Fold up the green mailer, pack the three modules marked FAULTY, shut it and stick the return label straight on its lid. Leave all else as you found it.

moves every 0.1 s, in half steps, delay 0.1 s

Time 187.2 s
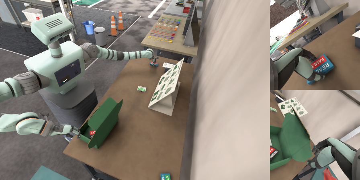C546 R437661329528596502596472503026t512520605i518559605m503558605e331611324 L567715564525597493473500404046t513490605i517432605m504431605e475675531

L478424455500522500500
L467442430500528500500e466524516
L458464412500530500500e462534509
L456476403500532500500e465536499
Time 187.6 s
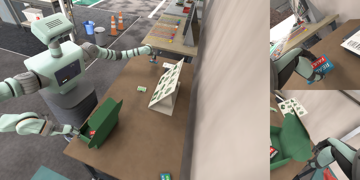C546 R437661329528596502596472503026t512520605i518559605m503558605e331611324 L562701554524597490460500409046t513490605i517432605m504431605e469678535

L457480402498532502500e471534494
L457482402498532502500e477530491
L457482402500532502500e482526490
L455482401498532502500
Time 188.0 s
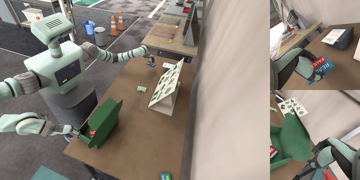C546 R437661329528596502596472503026t512520605i518559605m503558605e331611323 L553697533521597485439501421046t513490605i517432605m504431605e462686534

L454482403498532502500
L457480402498532502500
L457480402498532502500
L457482402500532500500
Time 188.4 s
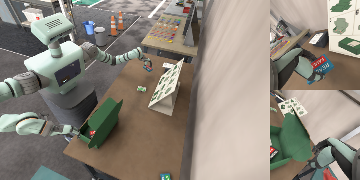C546 R437661329528596502596472503026t512520605i518559605m503558605e331611324 L543693512516597481422500437046t513490605i517432605m504431605e460691531

L457482402498532500500
L457482402498532502500
L457482402498532502500
L457480402498532502500
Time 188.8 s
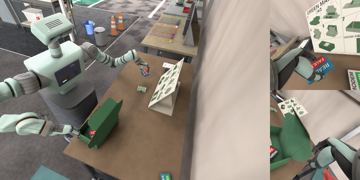C546 R437661329528596502596472503026t512520605i518559605m503558605e331611324 L534690490512597477410501457046t513490605i517432605m504431605e461693527

L457480402500532502500
L457482402500532502500
L457480402498530502500
L457480402498532502500
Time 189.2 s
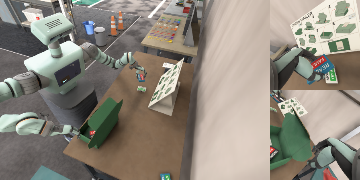C546 R437661329528596502596472503026t512520605i518559605m503558605e331611324 L524686468505597476402500479046t513490605i517432605m504431605e466693520

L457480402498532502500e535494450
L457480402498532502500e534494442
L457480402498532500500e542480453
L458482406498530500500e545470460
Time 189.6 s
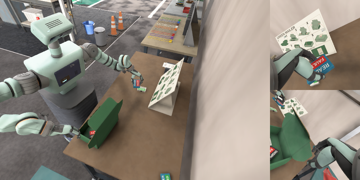C546 R437661329528596502596472503026t512520605i518559605m503558605e331611324 L515683447499597475400500503046t513490605i517432605m504431605e474691510

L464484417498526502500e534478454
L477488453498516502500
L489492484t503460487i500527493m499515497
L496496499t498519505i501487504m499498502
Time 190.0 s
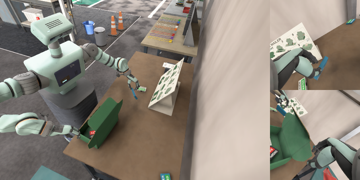C546 R437661328528596502596472502026t512520605i518559605m503558605e331611324 L508680430495597475402500520005t514464599i517452601m504441603e481686502

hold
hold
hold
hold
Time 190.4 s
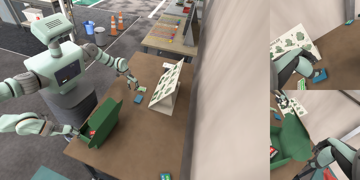C546 R437661329528596502596472503026t512520605i518559605m503558605e331611324 L507680430495597475402500521027t512479604i517440605m503439605e481686502

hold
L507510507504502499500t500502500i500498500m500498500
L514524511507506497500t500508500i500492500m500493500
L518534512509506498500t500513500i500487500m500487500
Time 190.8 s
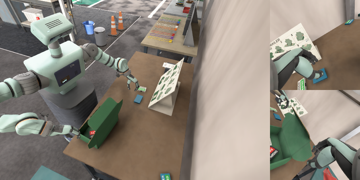C546 R437661328528596502596472503026t512520605i518559605m503558605e331611324 L508681430495597476402500521031t512483604i518439605m503438605e481687502

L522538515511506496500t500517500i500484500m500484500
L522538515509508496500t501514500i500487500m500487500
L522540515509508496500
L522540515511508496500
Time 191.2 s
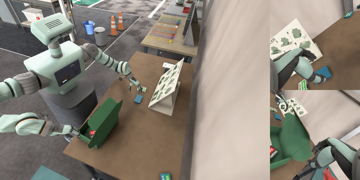C546 R437661328528596502596472503026t512520605i518559605m503558605e331611324 L513690433496598483404500527064t512499604i518422606m503422605e476691505

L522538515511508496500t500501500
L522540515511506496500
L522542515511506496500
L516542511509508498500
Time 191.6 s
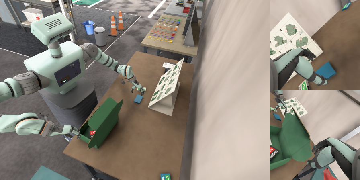C546 R437661329528596502596472503026t512520605i518559605m503558605e331611324 L518699436498600492405500532071t513503604i518419606m503419605e474692509

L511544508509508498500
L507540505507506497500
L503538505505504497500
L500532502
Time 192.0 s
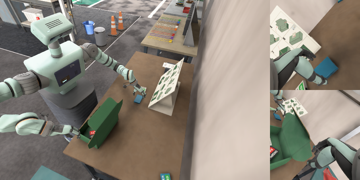C546 R437661329528596502596472503026t512520605i518559605m503558605e331611324 L521710438499600499407500538071t513503604i518419606m503419605e472693511

L498526502
L498520502
L498516502
hold
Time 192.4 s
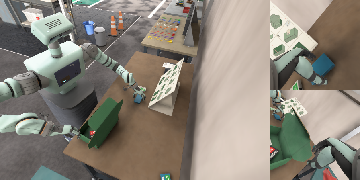C546 R437661329528596502596472503026t512520605i518559605m503558605e331611324 L521716438500600500408500538071t513503604i518419606m503419605e470694512

L500500500
hold
hold
Lt500496500i500502500m500503500
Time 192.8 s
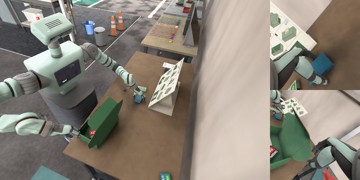C546 R437661329528596502596472503026t512520605i518559605m503558605e331611324 L522718438500600500408500538071t513503604i518419606m503419605e469694512

Lt500491500i500507500m500509500
Lt500487500i500511500m500512500
Lt500488500i500510500m500512500
Lt500488500i500510500m500512500
Lt500501500i500507500m500499500
